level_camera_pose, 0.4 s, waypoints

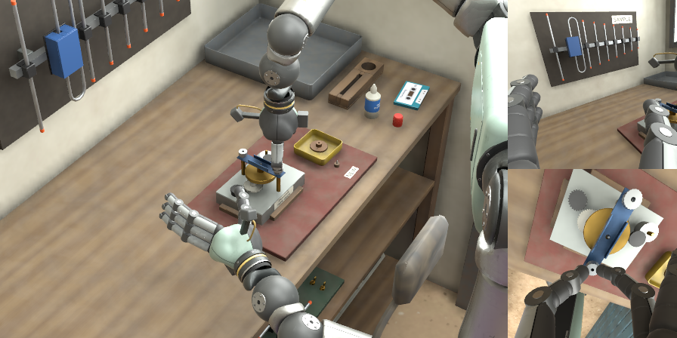R 36 1128 1325, 0 100 0, 9 0 100, 8, tips 0 -13 144, 23 98 134, 0 12 146, -23 100 131. L -98 1025 1099, -51 -14 85, 81 24 53, 126, tips 0 76 145, 23 -74 147, 0 -74 147, -23 -74 147. Base. Camera 1249, -1 65 76, 100 1 0
R509782581500600500509500600008t500500500i500500500m500500500r500500500 L476756525449486585581524553126t500500500i500500500m500500500r500500500 B500500500

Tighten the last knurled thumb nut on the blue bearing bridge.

R509782581500600499588501548000t500506498i500499501m500491497r500494505
